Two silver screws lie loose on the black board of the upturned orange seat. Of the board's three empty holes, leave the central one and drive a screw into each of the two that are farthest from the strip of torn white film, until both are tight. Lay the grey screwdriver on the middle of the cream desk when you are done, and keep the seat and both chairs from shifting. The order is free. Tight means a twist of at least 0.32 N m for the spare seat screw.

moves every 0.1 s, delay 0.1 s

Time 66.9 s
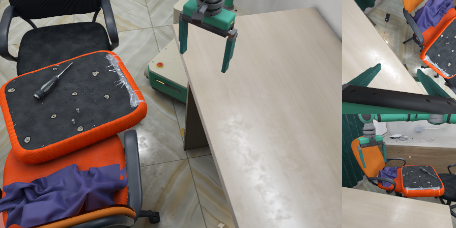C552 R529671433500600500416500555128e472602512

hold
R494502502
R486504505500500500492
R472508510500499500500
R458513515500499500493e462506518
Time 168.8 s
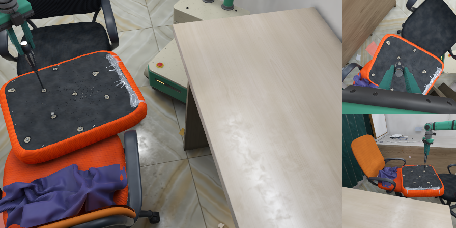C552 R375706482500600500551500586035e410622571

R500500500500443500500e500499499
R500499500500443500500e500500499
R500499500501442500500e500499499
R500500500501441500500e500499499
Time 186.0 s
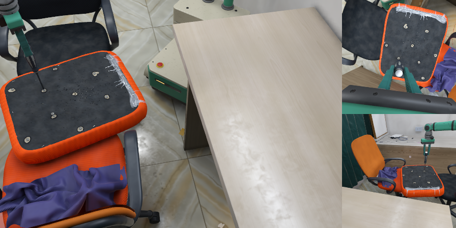C552 R375707482500600500550500413035e411622570

R500502500500557500500e500500501
R500502500500560500500e500501501
R500502500500560500500e500502501
R500502500500560500500e500502501
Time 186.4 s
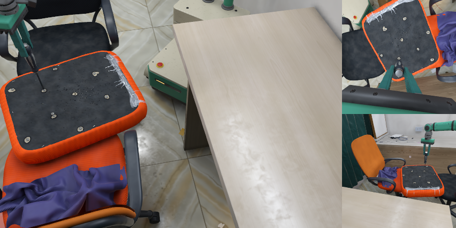C552 R375708482500600500466500406035e411623570

R500502500500561500500e500501501
R500502500500561500500e500501501
R500502501500560500500e500502501
R500502501500560500500e500502501
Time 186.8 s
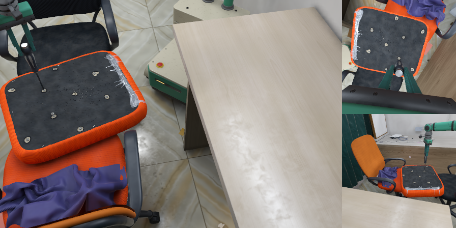C552 R375708482500600500405500468035e411623571

R500502501500560500500e500502500
R500502500500561500500e501502499
R500502500500561500500e501502499
R500502500500560500500e500502500
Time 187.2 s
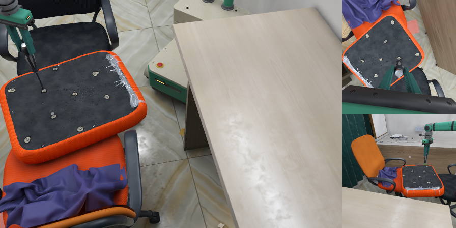C552 R375708482500600500416500554035e411623571

R500502500500560500500e500502500
R500502500500560500500e500502500
R500502500500560500500e500502501
R501502500499561500500e500502501
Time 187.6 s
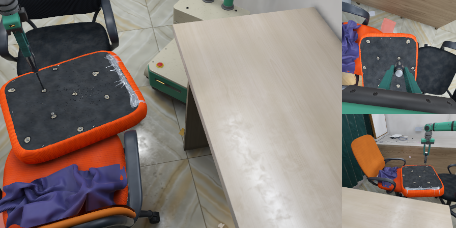C552 R375708482500600500488500599035e411624570

R501502500499561500500e500503501
R500502500499560500500e500503501
R500502500499560499500e500503501
R500502500499558500500e500503501
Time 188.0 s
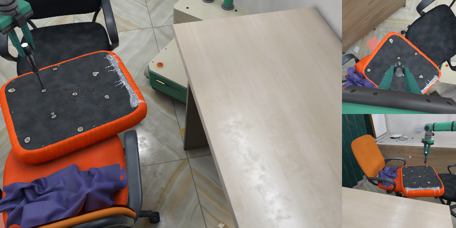C552 R375708482500600500570500572035e411624571

R501502500500538500500e500502501
R500502500500515500500
hold
hold
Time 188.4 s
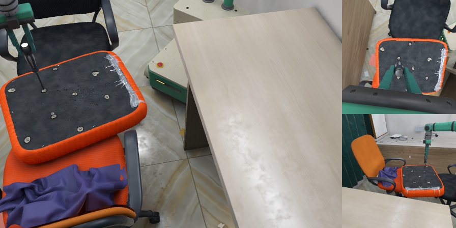C552 R375708482500600500594500534035e411624571

R500498500500476500500
R500495500500451500500e499496501
R500495500500442500500e499495500
R500497500500441500500e500497500
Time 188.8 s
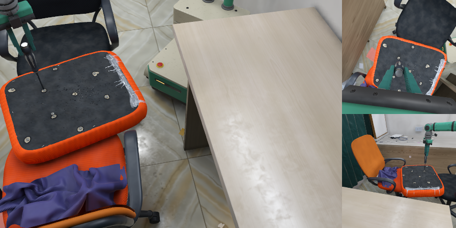C552 R375707482500600500576500565035e411624571

R500499500500442500500e500498499
R500499500500443500500e500498499
R500499500500443500500e500499499
R499499500500442500500e500499499
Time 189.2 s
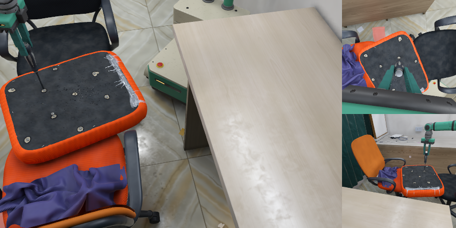C552 R375706482500600500488500599035e411623571

R499499500500441500500e500499499
R500500500500440500500e500499499
R500500500500441501500e500498499
R500499499500441501500e500498500
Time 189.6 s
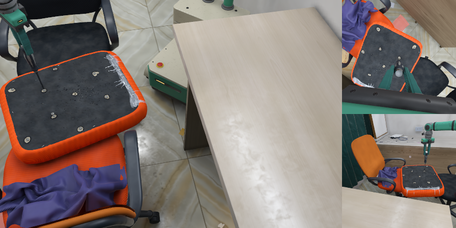C552 R375707482500600500416500554035e411622571

R500499500500441500500e500499499
R500499500500441500500e500499499
R500499500500441500500e500499500
R501499500500440500500e500499500
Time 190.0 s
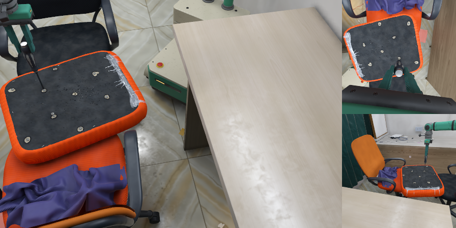C552 R375706482500600500402500479035e411622571

R501500500500440500500
R500500500500441500500e500499500
R500500500500441500500e500498500
R500499499500441500500e500499501
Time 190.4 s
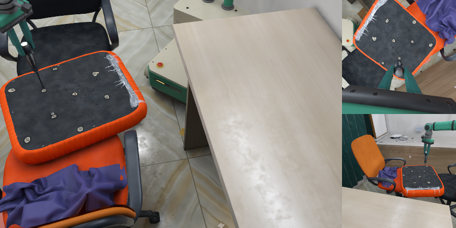C552 R375707482500600500455500411035e411622571

R500500500500441500500e500500501
R500500500500443500500e499499501
R500502500500463500500
R500506500500489500500
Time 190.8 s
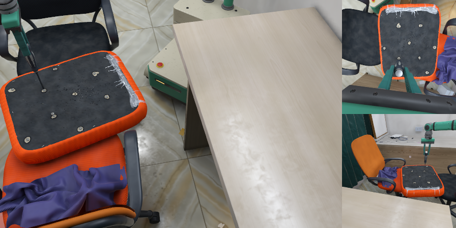C552 R375707482500600500546500411035e411622570

R500505500500520500500
R500502500500545500500e500501501
R500502500500557500500e500500501
R500502500500560500500e500501501
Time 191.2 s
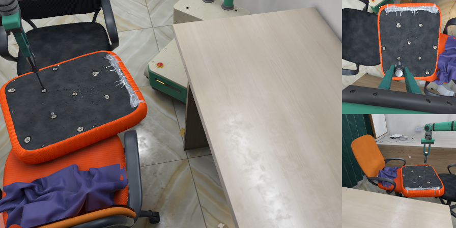C552 R375708482500600500510500400035e411623570

R500502500500560500500e500502501
R500502500500560500500e500502501
R500502500500561500500e500502501
R500502500500561500500e500502501
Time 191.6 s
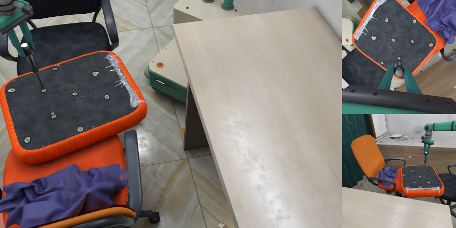C552 R375708482500600500437500422035e411623570

R500502500500560500500e500502501
R500502501500560500500e500502501
R500502501500560500500e500502501
R500502500500560500500e500502500
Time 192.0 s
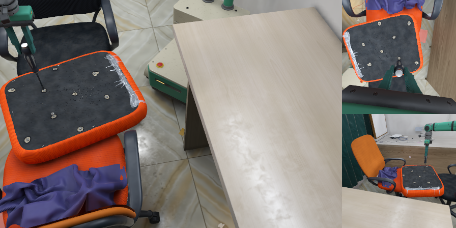C552 R375708482500600500400500501035e411623571

R500502500500561500500e501502499
R500502500500561500500e500502500
R500502501500560500500e500502501
R500502500500560500500e500502501
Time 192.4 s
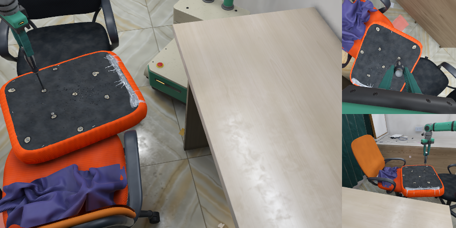C552 R375708482500600500447500585035e411624571

R500502500500560500500e500502501
R501502500500560500500e500502500
R501502500500561500500e500503501
R500502500499561500500e500503501
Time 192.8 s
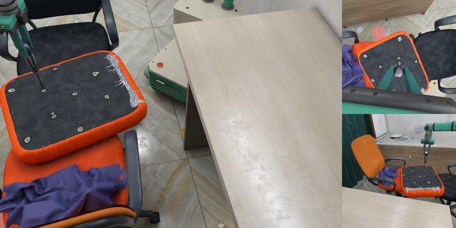C552 R375708482500600500521500598035e411624571

R500502500499560499500e500503501
R500502500499557500500e500503501
R501502500500538500500e500502500
R500502500500515500500
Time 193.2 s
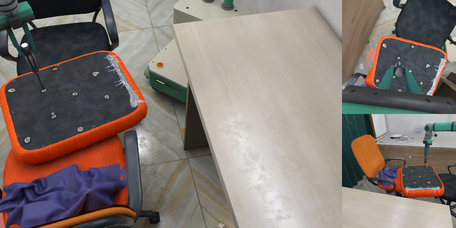C552 R375708482500600500592500540035e411625571

hold
R500502500500501500500
hold
R500501500500498500500
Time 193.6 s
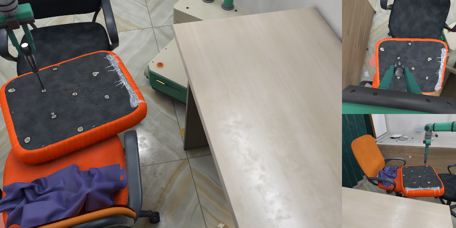C552 R375708482500600500594500534035e411625571

R500499500500478500500
R500495500500455500500
R500495500500444500500e499495500
R500497500500441500500e499494500
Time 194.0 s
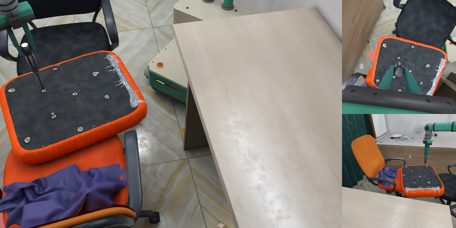C552 R375707482500600500570500571035e411624571

R500499500500441500500e500497499
R500499500500441500500e500498499
R499499500500441500500e500498499
R499499500500441500500e500499499
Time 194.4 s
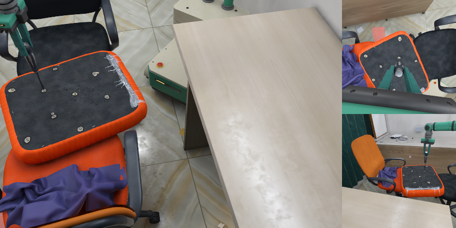C552 R375707482500600500500500600035e411623571

R500499500500441500500e500499499
R500499500500441501500e500498499
R500499500500441501500e500498499
R500500500500440500500e500499499
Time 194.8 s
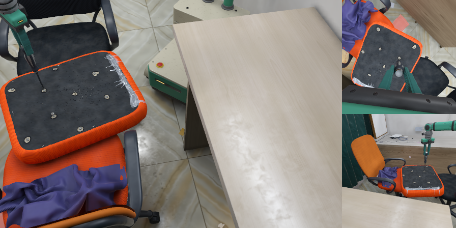C552 R375707482500600500422500563035e411623571

R500500500500440500500e500499499
R500499500500441500500e500499500
R500499500500441500500e500499500
R500499499500441500500e500499500
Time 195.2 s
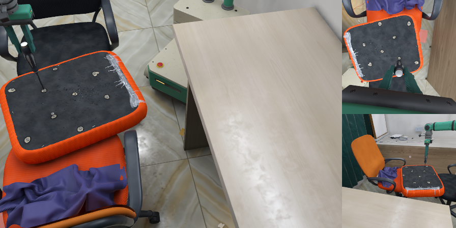C552 R375707482500600500402500479035e411622571

R500499499500441501500e500499500
R500499500500441501500e500499501
R500500501500441500500e500499501
R500500500500441500500e500499500
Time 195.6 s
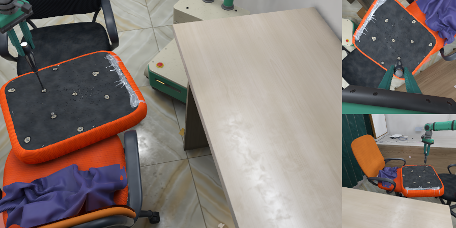C552 R375707482500600500465500406035e411622571

R500500500500441500500e500499500
R501500500500443500500
R500503500500463500500
R500506500500489500500
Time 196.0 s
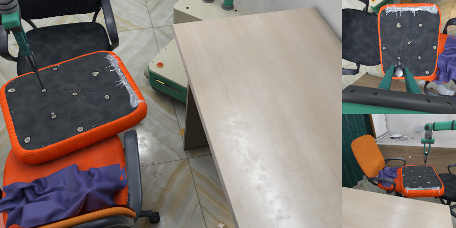C552 R375707482500600500540500408035e411622571

R500504500500520500500
R500502500500545500500e500500500
R500502500500557500500e500499500
R500502500500560500500
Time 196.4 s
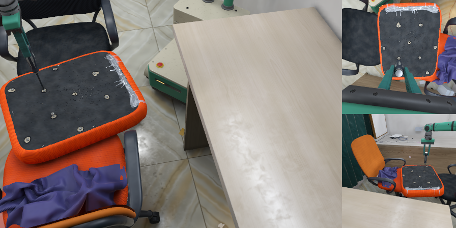C552 R375708482500600500509500400035e411623571

R500502500500560500500e500501500
R500502500500560500500
R500502500500560500500e500501500
R500502500500560500500e500501501
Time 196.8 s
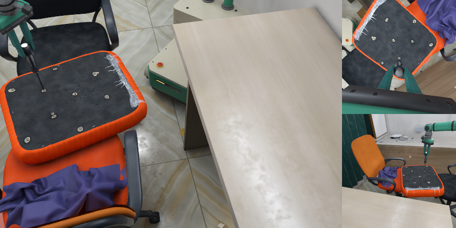C552 R375708482500600500429500430035e411623570

R500502500499561500500e500502501
R500502500500561500500e500502501
R500502500500560500500e500502500
R500502501500560500500e500502501
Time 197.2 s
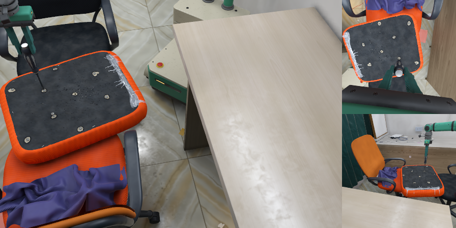C552 R375708482500600500400500501035e411623571

R500502501500561500500e500502501
R500502500500561500500e500502500
R501502500500560500500e501502500
R501502500500560500500e500503500
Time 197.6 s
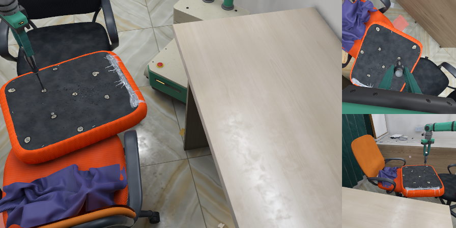C552 R375708482500600500447500585035e411624571

R500502500500560500500e500503501
R500502500500560499500e500503500
R500502500499561500500e500502501
R501502500500561500500e500502501
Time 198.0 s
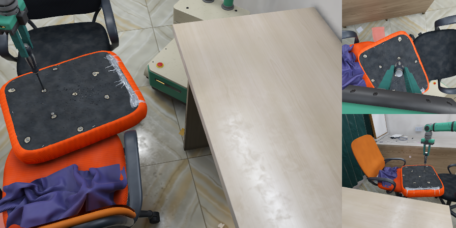C552 R375708482500600500532500595035e411625571

R500502500500560500500e500503501
R500502500500557500500e500503501
R500502500500538500500
R501502500500516500500
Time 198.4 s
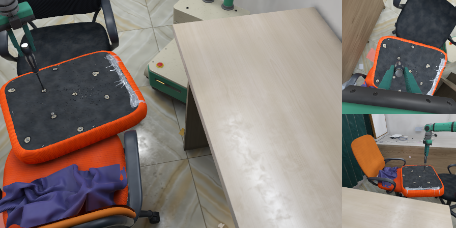C552 R375708482500600500589500546035e411625571

hold
hold
R500498500500475500500
R500495500500451500500e499496501
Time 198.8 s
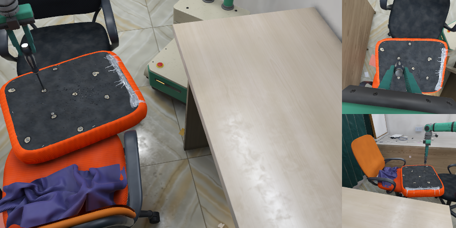C552 R375708482500600500594500534035e411625571

R500495500500442500500e499494501
R500497500500441500500e499496500
R500499500500441500500e500498499
R500499500500441500500e500498499
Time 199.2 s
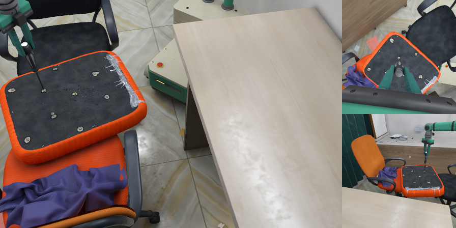C552 R375707482500600500541500591035e411624571

R500500500500441500500e500499499
R499500500500441500500e500499499
R499499500501441500500e500498499
R500499500501440500500e500498499
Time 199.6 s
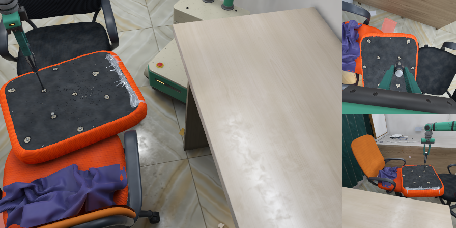C552 R375707482500600500445500584035e411623571

R500499500500440500500e500499500
R500499500500441500500e500499501
R500499500500441500500e500498500
R500500499500441500500e500498500
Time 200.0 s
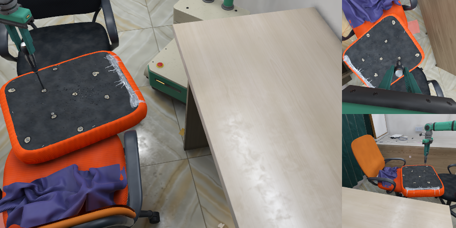C552 R375707482500600500402500521035e411623571

R500499499500441500500e500499500
R500499500500441500500e500499501
R500499500500441500500e499499501
R500500500500440500500e499499501
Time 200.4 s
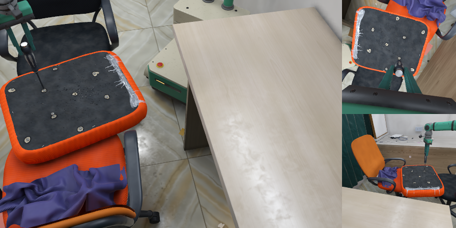C552 R375707482500600500422500437035e411623571

R500500500500440500500e500499501
R500499500500441500500e499499501
R500499500500441500500e499499501
R500500500500445500500e500500501
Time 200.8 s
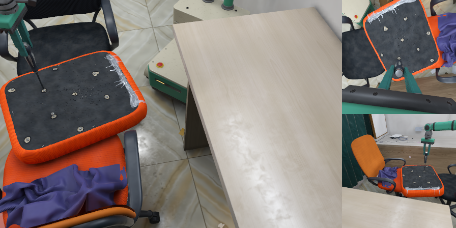C552 R375707482500600500511500401035e411622571

R500504500500466500500e500502500
R501507500500492500500e501504500
R500507500500522500500e501504500
R500506500500545500500e501504500
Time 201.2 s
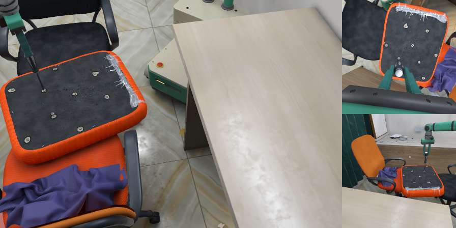C552 R375708482500600500549500413035e411623571

R500506500500555500500e500504500
R500506500500558500500e500504501
R500506500499559500500e500504501
R500506500499558500500e500504501
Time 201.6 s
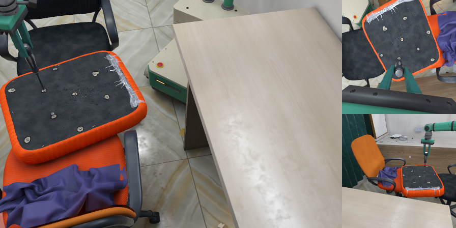C552 R375708482500600500466500406035e411623570

R500506500499558500500e500504501
R501506500500559500500e500504501
R500506500500559500500e500504501
R500506500500558500500e500504501
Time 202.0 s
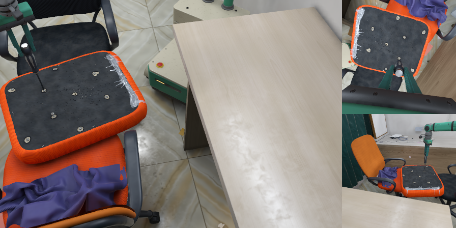C552 R375708482500600500407500464035e411624570

R500506501500558500500e500505501
R501506501500555500500e500505501
R500506501500535500500e500504501
R500506500500513500500
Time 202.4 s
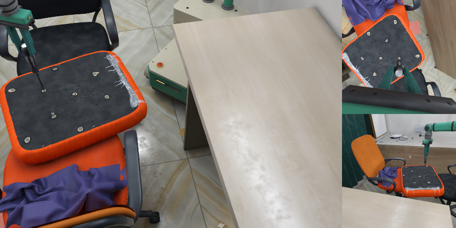C552 R375708482500600500409500542035e411624571

hold
hold
R501506501500522500500
R501506501500540500500e500504501
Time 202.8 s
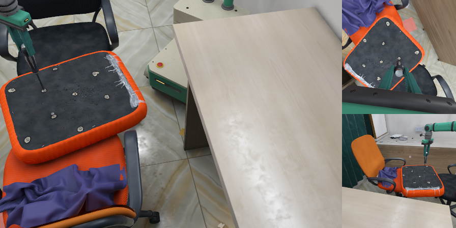C552 R375708482500600500413500549035e411625571

R500507501500530500500e500503500
hold
R501506501500503500500
R501506501500502500500
